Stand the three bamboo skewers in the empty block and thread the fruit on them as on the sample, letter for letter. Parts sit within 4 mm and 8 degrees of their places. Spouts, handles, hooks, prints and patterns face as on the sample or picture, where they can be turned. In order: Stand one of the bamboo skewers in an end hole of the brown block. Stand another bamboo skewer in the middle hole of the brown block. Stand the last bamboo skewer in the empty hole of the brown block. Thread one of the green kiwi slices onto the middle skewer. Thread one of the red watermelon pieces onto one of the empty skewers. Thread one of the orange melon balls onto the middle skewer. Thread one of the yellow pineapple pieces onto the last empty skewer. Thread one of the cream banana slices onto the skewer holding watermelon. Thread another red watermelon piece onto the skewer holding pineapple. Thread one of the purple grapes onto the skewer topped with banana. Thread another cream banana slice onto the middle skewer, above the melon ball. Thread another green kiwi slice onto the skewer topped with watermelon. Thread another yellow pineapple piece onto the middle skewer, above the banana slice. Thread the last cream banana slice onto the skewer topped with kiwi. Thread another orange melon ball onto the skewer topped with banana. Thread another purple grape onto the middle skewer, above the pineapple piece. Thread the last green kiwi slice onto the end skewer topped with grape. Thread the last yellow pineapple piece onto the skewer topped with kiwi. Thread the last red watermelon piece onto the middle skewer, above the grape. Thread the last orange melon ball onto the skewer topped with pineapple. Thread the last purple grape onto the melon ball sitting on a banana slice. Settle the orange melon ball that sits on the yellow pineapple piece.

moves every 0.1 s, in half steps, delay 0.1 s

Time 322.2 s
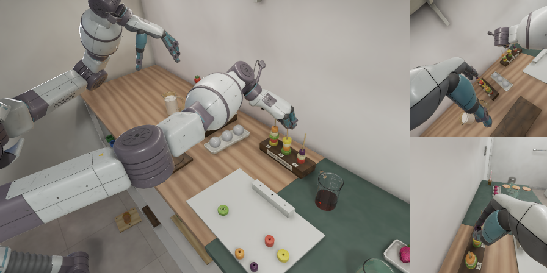C537 R556649449540588525554499416007t522539653i524577655m509555578e452602365 L445593486500600500405500469119t522514652i530370654m506370654e356616533

R494472503t499495500m500499505
Rt499497500m500499510
Rm500499509
Rm500500503
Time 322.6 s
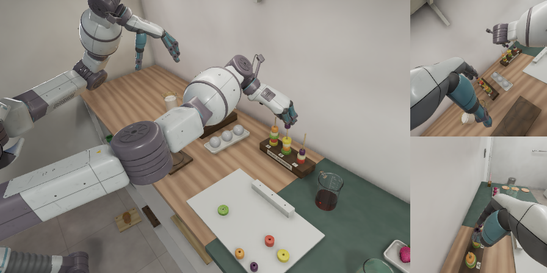C537 R555644450540588525554499416014t522534653i523582655m509554583e452600365 L444592486500600500405500469119t521514652i530370654m506370654e356616533

Ri500499500m500500503
Rt500501500m500500503
R501500498t500504500i501496500m500501505
R506500497t500505500i501495500
